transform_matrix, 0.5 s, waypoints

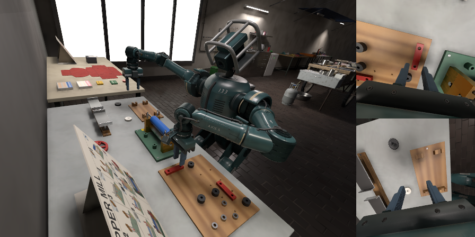R 426 -381 160, 0 -1 -100, -100 1 0, 55. L 456 195 56, 0 1 -100, 0 -100 -1, 33. Base. Camera 790 593 522, -53 -70 -48, -82 56 11
right matrix: -0.010 -1.000 -0.002 0.426 -1.000 0.010 -0.007 -0.381 0.007 0.002 -1.000 0.160; gripper: 0.055
left matrix: 1.000 -0.004 -0.003 0.456 -0.004 -1.000 0.010 0.195 -0.003 -0.010 -1.000 0.056; gripper: 0.033
base: 0.000 0.000 0.000

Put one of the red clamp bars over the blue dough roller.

right matrix: -0.010 -1.000 -0.002 0.426 -1.000 0.010 -0.007 -0.380 0.007 0.002 -1.000 0.160
left matrix: 1.000 -0.014 -0.003 0.439 -0.014 -1.000 0.010 0.194 -0.003 -0.010 -1.000 0.021
